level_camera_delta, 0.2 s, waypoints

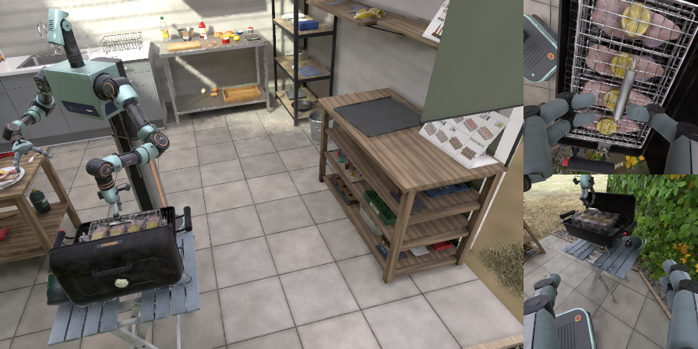R -1174 842 1367, 66 42 -62, -69 0 -73, 126, tips 0 -75 146, 12 74 147, -12 74 147. L -652 911 1032, 0 100 -1, 40 -1 -92, 34, tips 0 26 129, 12 -25 131, -12 -25 131. Base. Camera 1870, -3 58 81, 100 6 0

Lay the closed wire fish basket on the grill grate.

R500500501500500500500t500500500i500500500m500500500 L490471546501500500499t500500500i500500500m500500500 B500500500
